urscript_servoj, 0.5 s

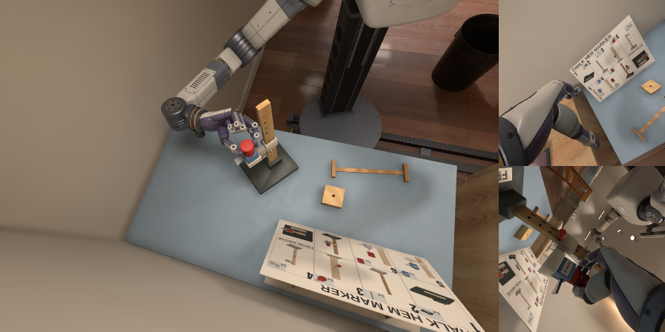R joints -13 41 44 83 133 -101 -165, 398 -482 994, 89 45 0, -45 89 5, 28, tips 13 23 124, 24 66 125, 6 67 125, -10 43 56, -22 41 51. L joints 93 25 -70 102 70 -85 46, 549 2 1140, 0 0 -100, -88 48 0, 96, tips 15 12 123, 21 -106 124, 4 -106 125, -13 -107 122, -28 -104 102. Torso joints 698. Base. Camera 677 -435 1576, -36 -8 -93, 12 98 -13
servoj([-0.2226, 0.7232, 0.7725, 1.4455, 2.3200, -1.7619, -2.8866]) # right
rq_move(180) # right
set_thumb([0.013, 0.023, 0.124]) # right
set_index([0.024, 0.066, 0.125]) # right
set_middle([0.006, 0.067, 0.125]) # right
set_ring([-0.010, 0.043, 0.056]) # right
set_little([-0.022, 0.041, 0.051]) # right
servoj([1.6221, 0.4396, -1.2202, 1.7735, 1.2192, -1.4817, 0.7979]) # left
rq_move(0) # left
set_thumb([0.015, 0.012, 0.123]) # left
set_index([0.021, -0.106, 0.124]) # left
set_middle([0.004, -0.106, 0.125]) # left
set_ring([-0.013, -0.107, 0.122]) # left
set_little([-0.028, -0.104, 0.102]) # left
set_torso([0.698])
set_base([0.000, 0.000, 0.0000])

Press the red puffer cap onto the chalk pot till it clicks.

servoj([-0.2221, 0.7245, 0.7747, 1.4481, 2.3166, -1.7636, -2.8750]) # right
rq_move(218) # right
set_thumb([0.018, 0.056, 0.112]) # right
set_index([0.022, 0.049, 0.120]) # right
set_middle([0.006, 0.051, 0.118]) # right
set_little([-0.021, 0.041, 0.051]) # right
servoj([1.6236, 0.4369, -1.2201, 1.7695, 1.2201, -1.4826, 0.7966]) # left
